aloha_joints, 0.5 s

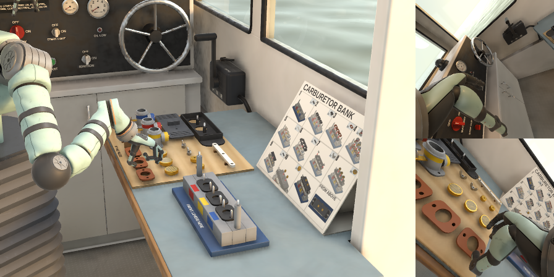R joints -26 43 8 141 45 -98 83, 272 -398 50, 0 0 -100, 84 -54 0, 36, tips 13 6 94, 12 72 94, 5 37 62. L joints 59 98 -27 112 118 -94 64, 440 370 383, 0 0 -100, -100 0 0, 81, tips 13 10 103, 18 -89 104, 3 -89 105. Torso joints 315. Base. Camera -817 -1516 786, 72 58 -39, 63 -78 0
[1.027, 1.716, -0.472, 1.960, 2.068, -1.644, 1.117, 1.00, 0.013, 0.010, 0.103, 0.018, -0.089, 0.104, 0.003, -0.089, 0.105, -0.457, 0.758, 0.132, 2.460, 0.788, -1.711, 1.455, 0.44, 0.013, 0.006, 0.094, 0.012, 0.072, 0.094, 0.005, 0.037, 0.062, 0.315, 0.000, 0.000, 0.000]

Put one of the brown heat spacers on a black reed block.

[1.027, 1.716, -0.473, 1.960, 2.068, -1.644, 1.117, 1.00, 0.013, 0.010, 0.103, 0.018, -0.089, 0.104, 0.003, -0.089, 0.105, -0.470, 0.745, 0.112, 2.450, 0.748, -1.680, 1.443, 0.45, 0.013, 0.006, 0.094, 0.013, 0.072, 0.094, 0.005, 0.037, 0.063, 0.315, 0.000, 0.000, 0.000]
